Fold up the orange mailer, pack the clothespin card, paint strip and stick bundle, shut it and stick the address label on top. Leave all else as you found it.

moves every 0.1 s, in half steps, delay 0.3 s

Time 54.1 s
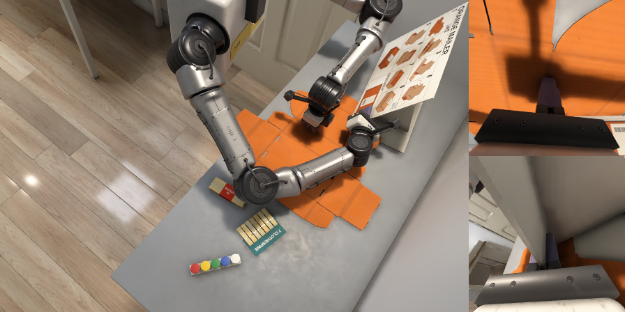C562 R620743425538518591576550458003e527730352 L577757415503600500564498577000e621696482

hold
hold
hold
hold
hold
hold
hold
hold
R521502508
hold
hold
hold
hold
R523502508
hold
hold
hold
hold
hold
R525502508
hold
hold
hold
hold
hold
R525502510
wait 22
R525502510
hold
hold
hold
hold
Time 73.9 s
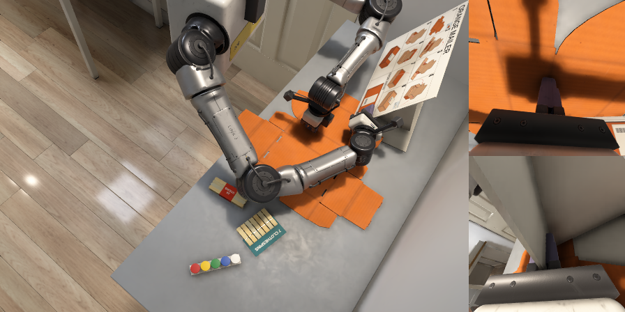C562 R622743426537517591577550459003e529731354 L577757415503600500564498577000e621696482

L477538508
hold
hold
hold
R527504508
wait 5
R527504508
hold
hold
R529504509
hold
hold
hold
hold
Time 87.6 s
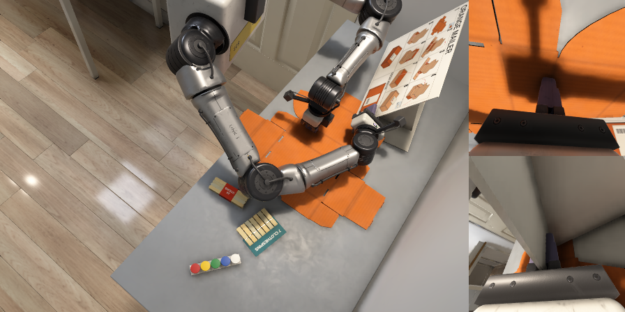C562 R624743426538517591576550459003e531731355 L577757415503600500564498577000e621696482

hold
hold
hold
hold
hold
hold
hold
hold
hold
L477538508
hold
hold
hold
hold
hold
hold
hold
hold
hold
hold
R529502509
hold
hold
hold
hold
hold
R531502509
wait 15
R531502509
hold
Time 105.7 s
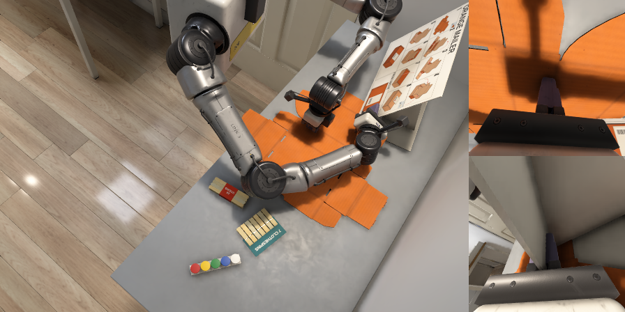C562 R626743427537517591577550459003e532731356 L578757415503600500564498577000e621696482

hold
hold
hold
hold
hold
hold
hold
hold
hold
hold
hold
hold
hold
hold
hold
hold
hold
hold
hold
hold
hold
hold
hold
R525502510
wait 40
R525502510
hold
hold
hold
hold
hold
hold
hold
hold
hold
hold
hold
hold
hold
hold
hold
hold
hold
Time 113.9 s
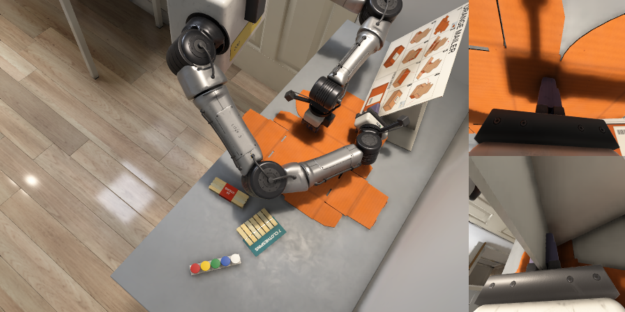C562 R627743427537517591577550459003e533731357 L578757415503600500564498577000e621696482

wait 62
R523504510
hold
hold
hold
hold
hold
hold
hold
hold
hold
hold
hold
hold
hold
hold
hold
hold
hold
R523504508
hold
hold
hold
hold
hold
hold
hold
hold
hold
hold
hold
hold
hold
hold
hold
hold
hold
hold
hold
R523504508
hold
hold
hold
hold
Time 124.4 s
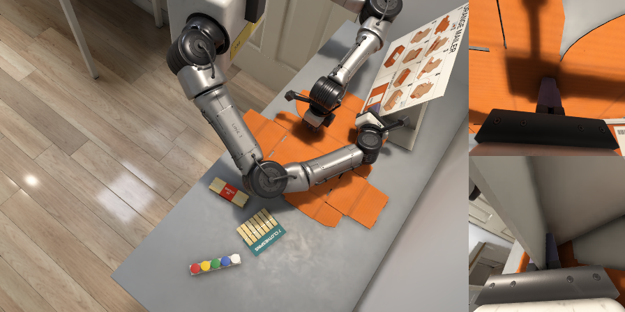C562 R627743427537517591577550459003e533731357 L578757415503600500564498577000e621696482

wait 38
R523504508
hold
hold
hold
R523504510
hold
hold
hold
hold
hold
hold
R525504510
hold
hold
hold
hold
hold
hold
hold
hold
hold
hold
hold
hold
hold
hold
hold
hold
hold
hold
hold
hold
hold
R525504510
hold
hold
hold
hold
hold
R525504512
hold
hold
hold
hold
hold
hold
hold
hold
hold
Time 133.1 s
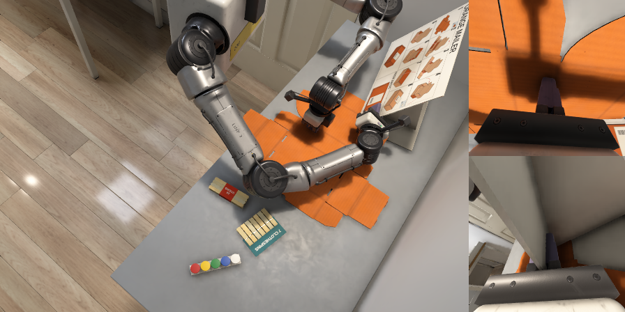C562 R627743427537517591577550459003e534731357 L578757415503600500564498577000e621696482

hold
hold
hold
R525504512
hold
hold
hold
hold
hold
hold
hold
R525504512
hold
hold
hold
hold
hold
hold
hold
hold
R525504512
hold
hold
hold
hold
hold
hold
R525504514
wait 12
R525504514
hold
hold
hold
hold
hold
hold
hold
hold
R525504514
hold
hold
hold
hold
hold
hold
hold
R525504514
hold
hold
hold
hold
hold
R527504514
hold
hold
hold
hold
hold
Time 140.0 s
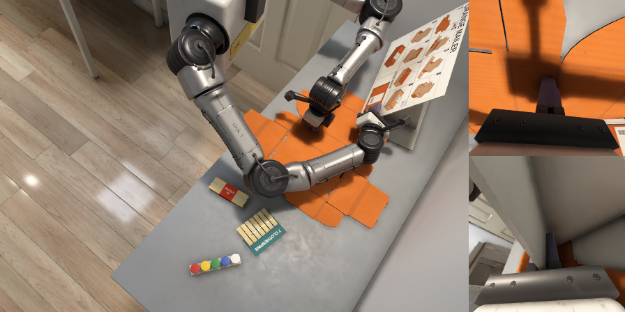C562 R628743428537517591577550460003e534731358 L578757415503600500564498577000e621696482

hold
hold
hold
hold
hold
hold
hold
hold
hold
hold
R527504516
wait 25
R527504516
hold
hold
hold
hold
hold
hold
hold
hold
hold
hold
hold
hold
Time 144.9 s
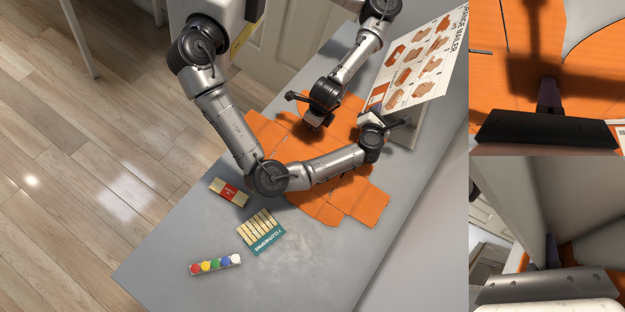C562 R628743428537517591577550460003e534731358 L578757415503600500564498577000e621696482

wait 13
R525502516
hold
hold
hold
hold
hold
hold
hold
hold
hold
hold
hold
R525502516
hold
hold
hold
hold
hold
hold
hold
hold
hold
R527502516
hold
hold
hold
hold
hold
hold
hold
hold
hold
hold
hold
hold
R527502518
hold
hold
hold
hold
hold
hold
hold
hold
hold
hold
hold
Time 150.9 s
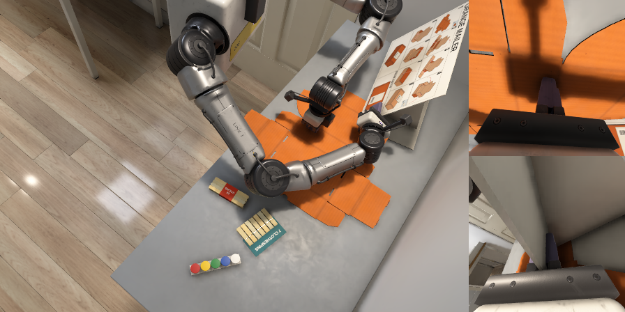C562 R629743428537517591577550460003e535731358 L578757415503600500564498577000e621696482

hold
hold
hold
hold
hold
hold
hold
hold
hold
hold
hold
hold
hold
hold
R527504518
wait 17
R527504518
hold
hold
hold
hold
hold
hold
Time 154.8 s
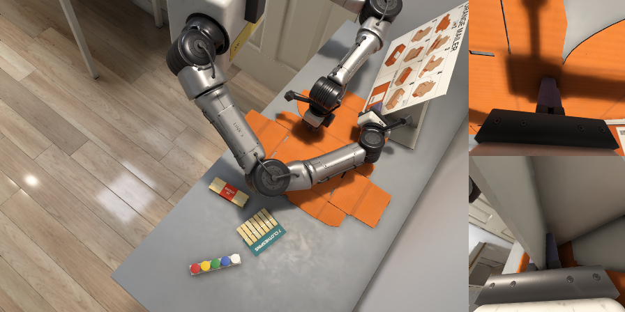C562 R629743429537517591577550460003e535731359 L578757415503600500564498577000e621696482

hold
hold
hold
R523504514
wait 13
R523504514
hold
hold
hold
hold
hold
hold
hold
hold
hold
hold
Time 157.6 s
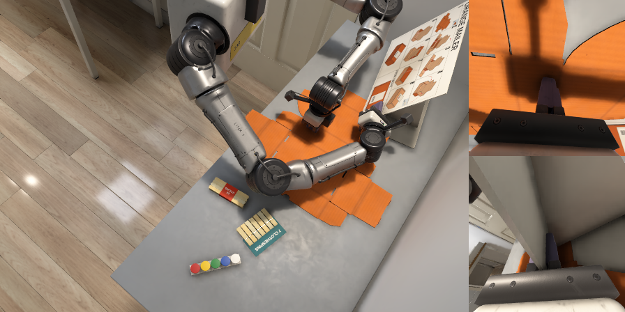C562 R629743429537516591577550460003e536731359 L578757415503600500564498577000e621696482

R523504516
Re518486506
hold
hold
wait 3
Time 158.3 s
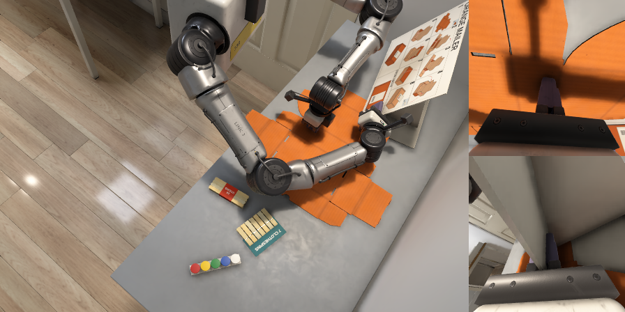C562 R629743429537516591577550460003e536730359 L578757415503600500564498577000e621696482

hold
R525504516
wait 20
R525504516
hold
hold
hold
hold
hold
hold
hold
hold
hold
hold
R525504516
hold
hold
hold
hold
hold
hold
hold
hold
R527504516
hold
hold
hold
hold
hold
hold
hold
hold
hold
hold
hold
hold
hold
hold
hold
hold
hold
R527504518
hold
hold
hold
hold
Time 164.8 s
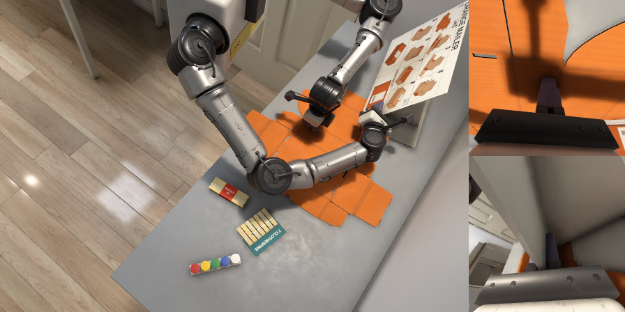C562 R630743429537516591577550460003e536730359 L578757415503600500564498577000e621696482

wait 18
R527504518
hold
hold
hold
hold
hold
hold
hold
hold
hold
hold
hold
hold
hold
hold
R527504518
hold
hold
hold
hold
hold
hold
hold
hold
hold
hold
L475540508
hold
hold
hold
hold
hold
hold
hold
hold
hold
hold
hold
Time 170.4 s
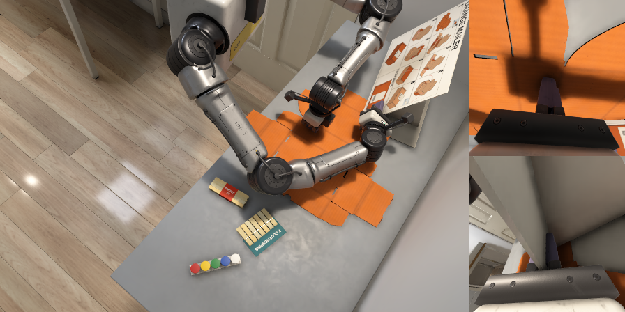C562 R630743430537516592577550460003e537730360 L578757415503600500564498577000e621696482

hold
hold
hold
R527504518
hold
hold
hold
hold
hold
hold
hold
hold
hold
hold
hold
hold
hold
hold
hold
hold
R526504520
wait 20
R526504520
hold
hold
hold
hold
hold
hold
hold
hold
hold
hold
hold
hold
R526504520
hold
hold
hold
hold
hold
hold
hold
hold
hold
hold
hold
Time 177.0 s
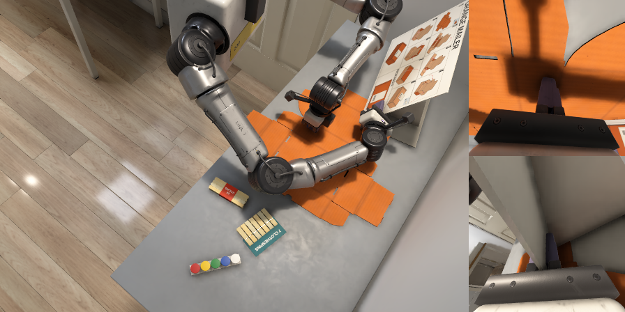C562 R631743430537516592577550460003e537730360 L578757415503600500564498577000e621696482

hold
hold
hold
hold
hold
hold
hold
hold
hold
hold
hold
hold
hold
R526504520
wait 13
R526504520
hold
hold
hold
hold
hold
hold
hold
hold
hold
R526504520
hold
hold
hold
hold
hold
hold
hold
hold
R526504520
hold
hold
hold
hold
hold
hold
hold
R526504520
hold
hold
hold
hold
R526504522
hold
hold
hold
hold
hold
